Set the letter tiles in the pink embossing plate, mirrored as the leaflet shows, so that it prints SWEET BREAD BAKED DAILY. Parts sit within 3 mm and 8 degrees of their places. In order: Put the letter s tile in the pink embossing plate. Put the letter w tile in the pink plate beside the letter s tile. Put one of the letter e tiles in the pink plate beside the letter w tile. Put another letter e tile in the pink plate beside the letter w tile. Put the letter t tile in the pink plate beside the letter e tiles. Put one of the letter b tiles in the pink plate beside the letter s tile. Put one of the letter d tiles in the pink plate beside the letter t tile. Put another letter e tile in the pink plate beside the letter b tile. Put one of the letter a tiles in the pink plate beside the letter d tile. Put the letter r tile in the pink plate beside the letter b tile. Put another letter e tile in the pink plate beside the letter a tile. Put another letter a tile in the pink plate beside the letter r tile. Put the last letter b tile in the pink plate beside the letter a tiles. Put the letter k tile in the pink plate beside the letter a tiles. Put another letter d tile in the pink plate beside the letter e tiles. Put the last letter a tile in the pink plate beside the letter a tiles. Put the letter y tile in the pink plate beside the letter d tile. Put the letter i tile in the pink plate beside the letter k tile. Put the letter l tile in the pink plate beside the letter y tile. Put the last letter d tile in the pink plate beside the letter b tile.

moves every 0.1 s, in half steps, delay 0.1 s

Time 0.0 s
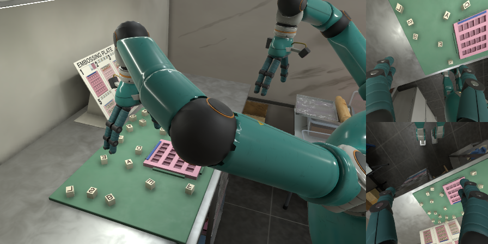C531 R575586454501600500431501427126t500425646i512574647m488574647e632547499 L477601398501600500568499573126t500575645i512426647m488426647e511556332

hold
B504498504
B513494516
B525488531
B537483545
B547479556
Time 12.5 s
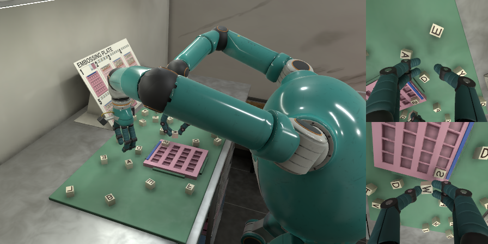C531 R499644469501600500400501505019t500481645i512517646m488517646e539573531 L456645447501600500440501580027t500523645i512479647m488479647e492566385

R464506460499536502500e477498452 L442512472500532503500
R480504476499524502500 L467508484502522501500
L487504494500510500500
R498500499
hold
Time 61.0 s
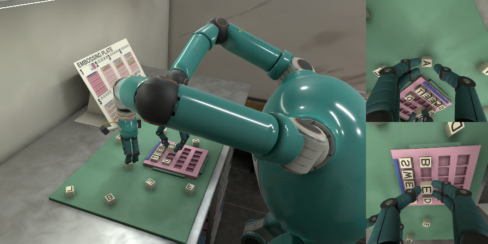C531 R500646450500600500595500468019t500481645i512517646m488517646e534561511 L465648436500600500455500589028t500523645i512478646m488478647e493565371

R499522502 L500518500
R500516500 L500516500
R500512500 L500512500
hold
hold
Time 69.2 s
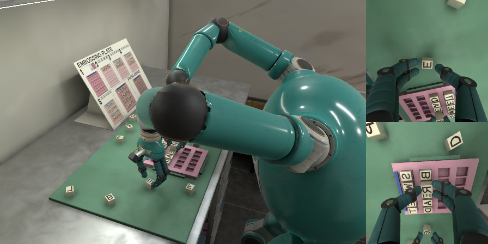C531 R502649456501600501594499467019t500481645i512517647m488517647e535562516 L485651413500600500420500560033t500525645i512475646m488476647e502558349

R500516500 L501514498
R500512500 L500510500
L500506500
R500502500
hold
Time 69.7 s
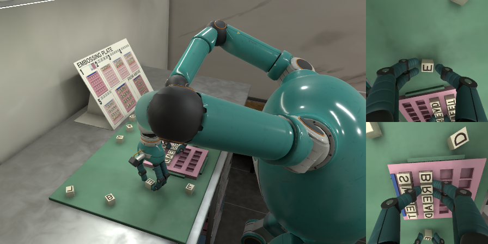C531 R501651456501600501594499467019t500481645i512517647m488517647e535564516 L485653413500600500420500560033t500526645i512475646m488476647e501559349

R500500500
Rt500508497i500493498m500493498 Lt500496500i500503500m500505500
Rt500503499i500498499m500498499 Lt500495500i500504500
Rt500499500i500501500m500501500 Lm500505500
Rt500498500i500502500m500502500 Lt500495500i500504500m500505500
Rt500497500i500503500m500503500 Lt500495500i500504500m500505500
Lt500498500i500504500m500505500
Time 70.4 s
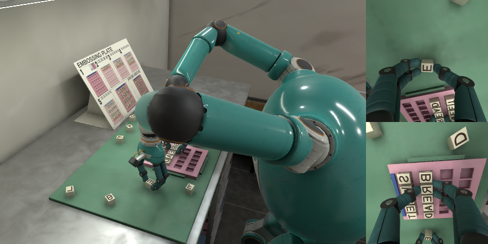C531 R501651456501600501594499467022t500480646i512519647m488519647e535564516 L485653413500600500420500560024t500521645i512479646m488481647e501559349

Rt500498500 Lt500501500i500504501m500500499
Lt500496499i500501500m500503499
Rt500498500 Lt500491497i500503499m500506498
Lt500487495i500506497m500509497
R500498500t500498500 L500498500i500507497m500510497
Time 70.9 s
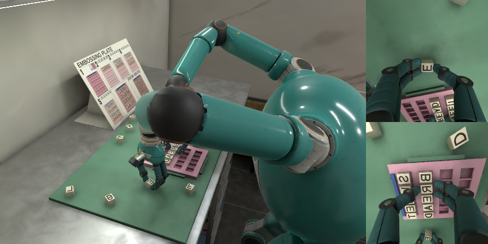C531 R501651456501600501594499467026t500478645i512521647m488521647e535564516 L485653413500600500420500560020t500519645i512481647m488482647e501559349

R500484500 L500484500t500489496i500508497
R496470502 L500470503500498500500
R485466511500508500500t500500501i500501500m500501500e508482506 L508464510500496500500
R470472525500518500500e507486507 L516466519500492500500
R446482543500526500500t500501500e502502511 L526474533500488500500
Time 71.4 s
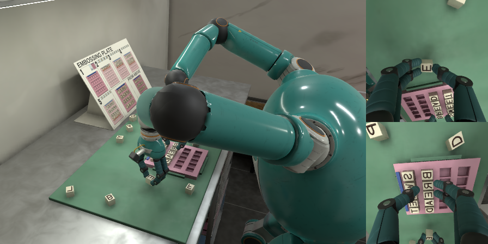C531 R499645458501600501593499463028t500476646i512522647m488522647e536560517 L486647414500600500418500558017t500517645i512484645m488482647e503556349

R426496558500532500500e498516510 L537484545500486500500t500492497i500501500
R413502569500534500500e493524507 L544492552500484500500t500494498i500498501e493478551
R407500574502534501500i500499500m500499500e491524499 L546494556500484500500
R406506576502536501500 L549500559501484498500i500499500
R407510574500534503500 L549506559501484498500
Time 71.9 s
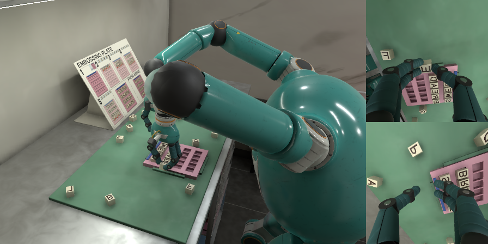C531 R480644472501600500580499439027t500477645i512522647m488522647e535565518 L495644426499600500412500547016t500517645i512485645m488482647e501551359

R410510569500534503500 L544504555500484500500
R419510563502532501500 L541504550500484500500
R437510549502528501500 L533504537501486498500e501490547
R457510534500522503500 L522504525503490500500
R477508516500514503500 L511504512
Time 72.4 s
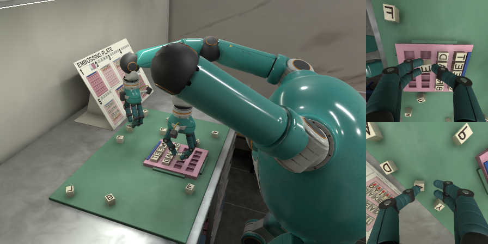C531 R457647490501600500556499417027t500477645i512521647m488521647e528580508 L507645440500600500406500533016t500517645i512485645m488482647e500548376

L505502503500498500500
hold
hold
R500508500t500497500i500503500m500503500 L497502500502504497500
R500518500500498500500 L496502499503510495500
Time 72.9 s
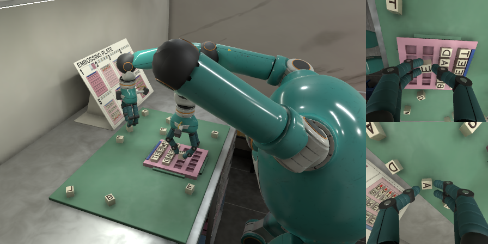C531 R455647491500600500553500415027t500477645i512521647m488521647e528581507 L508645441500600500405500531016t500517645i512485645m488482647e500548377

R500522497 L496504499505514493500
R498518499 L497502498506516492500
R500512500 L497502498506518492500
R501510498 L495502497506518492500
L496502499506516492500
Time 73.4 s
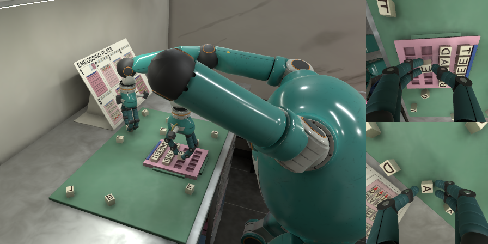C531 R455652491500600500554500416032t500474645i512524647m488524647e527584507 L507646441506600504410504543016t500517645i512485645m488482647e498552373

R500502500 L496504499503512495500
L498512499
L500518500
L502518501500500497500
L500516500
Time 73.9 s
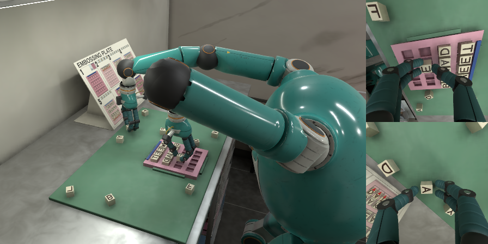C531 R455653491500600500554500416032t500474645i512524647m488524647e527584508 L507649440511599506414506551016t500517645i512485645m488482647e496556371

L500514500500500500500
L500512500
hold
L500502500
hold
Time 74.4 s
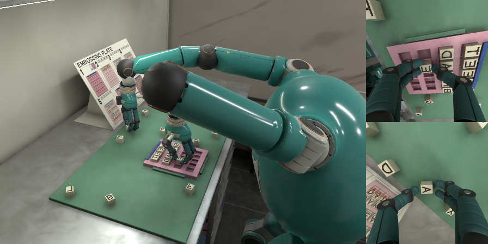C531 R455652491500600500554500416032t500474645i512524647m488524647e527584508 L507652440511599506414507551016t500517645i512485645m488482647e496557372

hold
Rt500505500i500494500m500494500 Lt500497499m500505498
Lt500501500m500501500
Rt500505500i500494500m500494500 Lt500502500i500498500m500498500
Rt500505500i500494500m500494500 Lt500503500i500497500m500497500
Rt500505500i500494500m500494500 Lt500503500i500496500m500497500
Rt500501499i500498499m500498499
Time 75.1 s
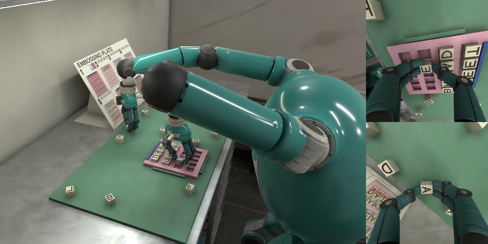C531 R455652491500600500554500416022t500479646i512518647m488518647e527584508 L507651440511599506414507551020t500518645i512484645m488480647e496557372

Rt500505498i500495498m500496498 Li500499500
Rt500510496i500493497m500493497 Lt500503500
Rt500512496i500492497m500492497
Ri500492497
R500492500t500511496i500491497m500491497 L500492500t500503501
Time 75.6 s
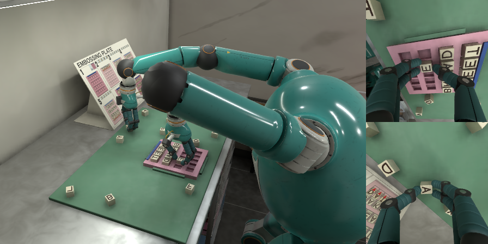C531 R455652491500600500554500416019t500481645i512517647m488517647e527584508 L507651440511599506414507551023t500520644i512481645m488478647e496557372

R500478500e501480496 L500478500t500503501
R505466496500512500500 L493468495499502502500
R516462487500532500500 L484468484499504502500i500499501
R534468475500556500500 L471476472499508504500i500498501m500500499
R552480463500574500500 L455488459499512504500e510496458
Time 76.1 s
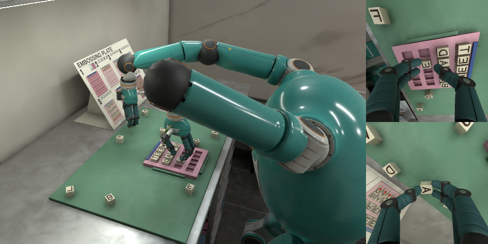C531 R457646489500600500539500408019t500481645i512517647m488517647e529576511 L504645438510599505415506553026t500522645i512481646m488478647e498555366

R566490454500584500500e525438530 L442498447498512503500
R574494447498590499500e528436519 L435500440498512503500i500499501
R578498444498594499500e524438507 L431502435499514504500
R580498444498594499500e524440497 L429500434498514506500e509506470
R582500442498594499500e524440487 L431500435497514505500e510516454
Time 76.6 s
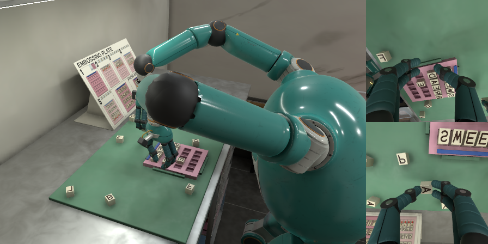C531 R476644477500600501461500408019t500481645i512517647m488517647e536559515 L488644423507600504422503563027t500522645i512479647m488478646e500556353

R582502442498594499500e522442476 L431500435499514504500e510524454
R582504442498594499500e523444467 L430506432498512503500
R579496443498592499500e525438454 L428502435498512506500
R578504447498592499500e520454458 L433510439497514505500
R574504449498594499500e514470476 L435510440497514505500
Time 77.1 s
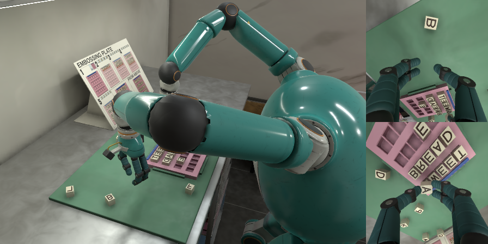C531 R496644463500600500408500461019t500481645i512517647m488517647e541546507 L471645408504600502430501571027t500522645i512479647m488478646e502561345

R564508457500586497500e507486486 L447514451497512505500
R544502468498570499500e503494492 L458508466498510506500
R528504481498550499500e500500500 L476510478498508503500
R511500491498524499500e499502502
Re498504503 L498502499
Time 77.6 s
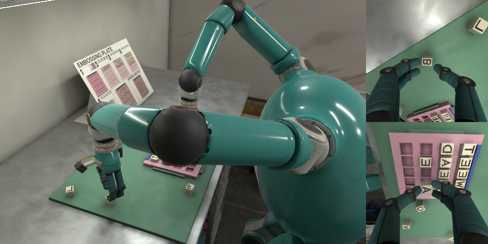C531 R511645453500600500405500530019t500481645i512517647m488517647e544541503 L458647396500600500438500578027t500522645i512479647m488478646e503564342

hold
hold
R499510502500500500500 L502508501t500503500i500497499m500497500
R498520503500502500500 L503518500
R498522503 L501522498i500497500
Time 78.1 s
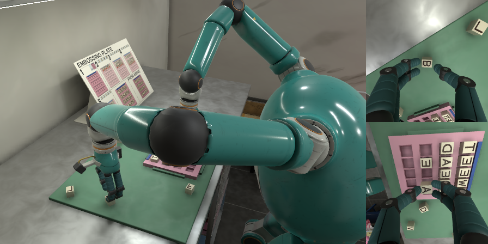C531 R511646453501600500405501532019t500481645i512517647m488517647e543542503 L458648396500600500438500578028t500523645i512479647m488478646e502564342

R497520500 L498520499
R500518500 L500514500
R500514500 L500510500
R500508500
hold
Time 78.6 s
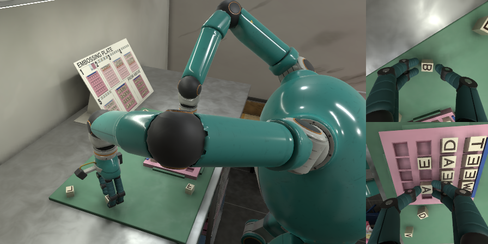C531 R511651453501600500406501533019t500481645i512517647m488517647e541545502 L458653396500600500438500578033t500525645i512476647m488475647e502566342

hold
hold
Rt500506498i500495498m500496498 Lt500496500i500505500m500505500
Rt500499500i500499500m500499500
Rt500498500i500502500m500502500 Li500505500m500505500
Rt500497500i500503500m500503500 Lt500496501i500505500m500505500
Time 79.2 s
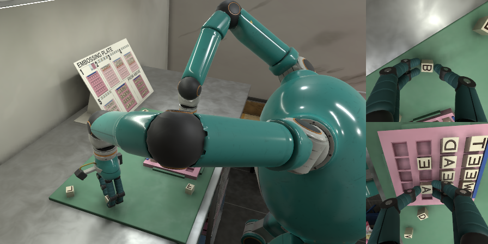C531 R511651453501600500406501533021t500479645i512517647m488517647e541545502 L458653396500600500438500578026t500522645i512479647m488479647e501566342

Ri500503500m500503500 Lt500496501i500505500m500505500
Ri500503500 Lt500496500i500505500m500505500
Rt500501500i500503500m500503500 Lt500498499i500502499m500501499
Lt500494497i500505498m500504498
Ri500503501 Lt500490496i500507497m500507497
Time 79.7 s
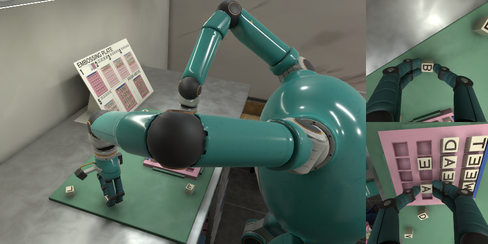C531 R511651453501600500406501533024t500477645i512519646m488519646e541545502 L458653396500600500438500578021t500520646i512482647m488482647e502566342

Rm500503501 Lt500489496i500508497m500508497
R499492502i500504501m500503501 L500492500t500489496i500508497
R499478502m500503501 L500478500
R498468506500494500500m500501500 L507466507502512501500
R495466518500486500500t500499500i500501500 L518462523502534501500
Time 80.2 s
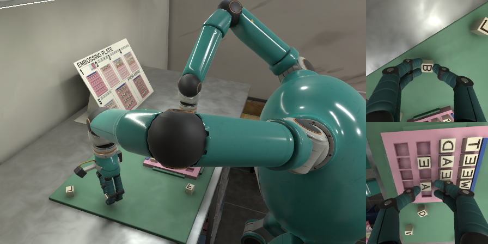C531 R511648454500600500405500533026t500478645i512522647m488522647e542544503 L458650396500600500438500579019t500519645i512483646m488483646e502565342

R491476538500474500500i500499500 L535468541500558500500
R484490557500464500500i500499499e511508551 L554478562498580499500i500503499m500510497
R481500572500460500500e512512560 L569488580498592499500t500493498i500500501m500510497e489486534
R477500582502458501500 L576494587498596499500t500495499i500499501m500509498e484486545
R478500584502458501500 L578500591500596500500t500494498m500510497e479490554
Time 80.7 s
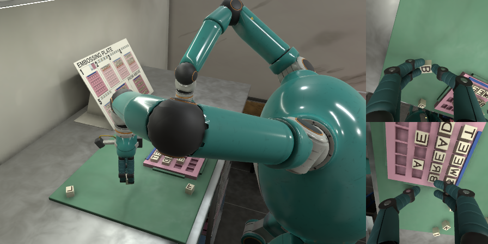C531 R506644469500600500400500500027t500477645i512521646m488522647e546545519 L473644413500600500509500600015t500517645i512487645m488482646e501561347

R478502584501458498500 L580502592501596498500t500492497i500501499e478494560
R477500586500458500500 L581500593501596498500i500502499m500511496e479492568
R478502584502458501500 L581502590498596499500t500491496m500512496
R478502584502456501500 L581500590500596500500t500491497
R476504583502456501500 L581500590500596500500
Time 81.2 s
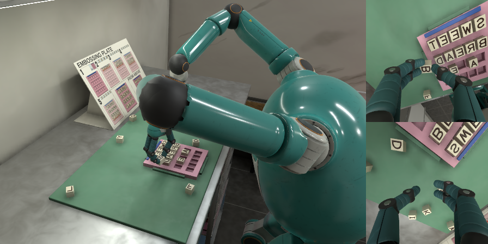C531 R501644490500600500406500465027t500477645i512521646m488522647e550551532 L493644435500600499578501562015t500516645i512488645m488482646e496560362

R479512583500458500500e517526539 L578506588501596498500e489504592
R481512577500458500500 L574506583501594498500
R484510565503462500500 L561504569500586500500
R488510545502468501500 L543504550500572500500
R492508526502478501500 L527504528500546500500
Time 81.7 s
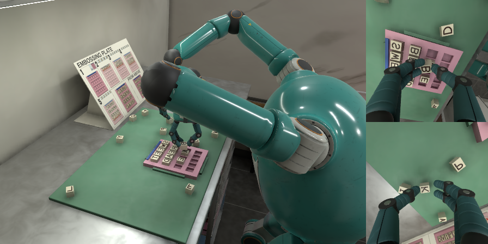C531 R496647509500600500425500433027t500477645i512522646m488522647e555558543 L512645456500600500598500483015t500516645i512488645m488482646e493562386

R496504509 L510502510500520500500
L502500501
L498500499501500498500
hold
hold
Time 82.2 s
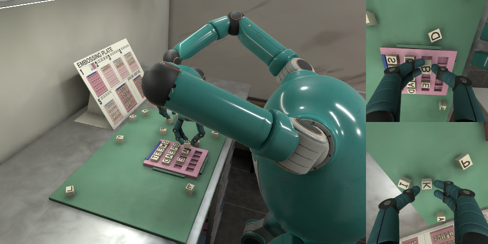C531 R495648511500600500430500429027t500477645i512522646m488522647e555560544 L514645458500600500595500468015t500516645i512488645m488482646e493564390

R500508500t500497500i500503500m500503500 L502500501499502502500
R499518502 L502502501498506503500
R499522502 L502502504495512507500
R498518499 L502502504493516507500
R500514500 L503502502493518507500
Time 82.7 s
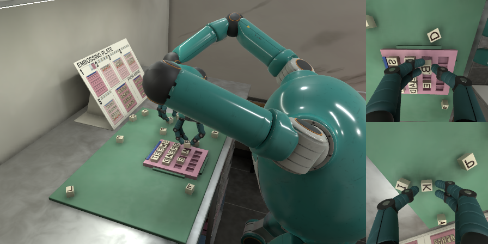C531 R495651511500600500430500428032t500475645i512524646m488524647e554561544 L514646459496600497592502461015t500516645i512488645m488482646e494563393

R502510501 L503502502493516507500e508490523
R500506500 L503502502495512507500
L502502501497510505500
L503512500i500501501m500513496
L500516500
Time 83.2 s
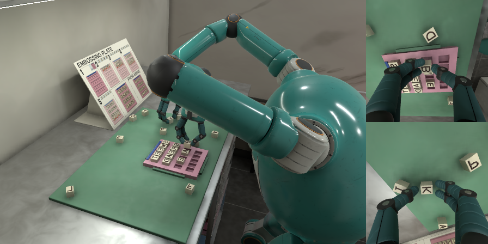C531 R495653511500600500430500429033t500474645i512524646m488524647e553562544 L515646459491599493587504451015t500516645i512488645m488482646e495562397

L500518500
L500516500
L500516500
L500514500
L500508500
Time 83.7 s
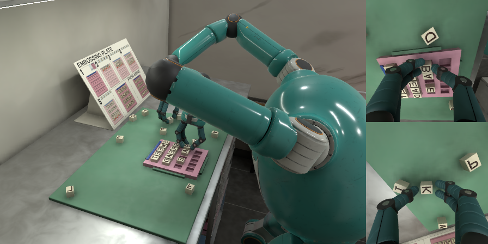C531 R495653511500600500430500429033t500474645i512524646m488524647e553562544 L515651459491599493587504451015t500517645i512488646m488482647e494565398

hold
hold
Rt500504500i500496500m500495500 L500500500t500493498m500510497
Rt500505500 Lt500498499m500503499
Rt500505500i500496500m500495500 Lt500501500i500499500m500499500
Rt500505500i500496500m500494500 Lt500502500i500497500m500498500
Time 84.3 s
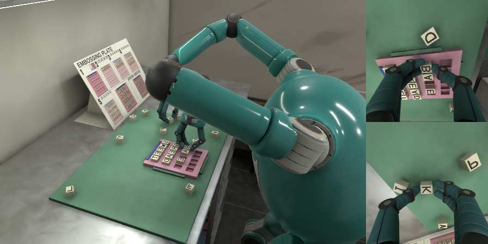C531 R495653511500600500430500429026t500478645i512521646m488521647e553562544 L515652459491599493587504451016t500517645i512488646m488482647e494565398

Rt500505500i500496500m500495500 Lt500503500i500496500m500497500
Rt500502500i500496500m500498500 Lt500504500i500495500m500497500
Ri500499500m500498499 Lt500503500
Rt500505498i500497499m500495498 Li500495500m500499500
Rt500510496i500494498m500492497 Li500496500
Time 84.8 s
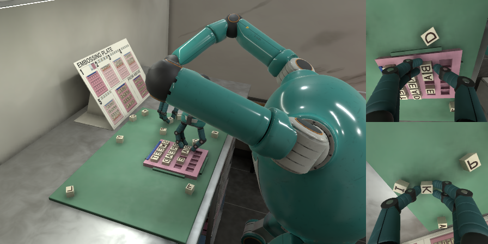C531 R495653511500600500430500429021t500480646i512519647m488518647e553562544 L515652459491599493587504451025t500522645i512482646m488478647e494565398

Rt500512495i500492497m500491497
R500498500t500511496m500491497 L500498500
R500484500m500490497 L500484500
R500470500 L497470500
R500462500 L485466497501492498500i500499500
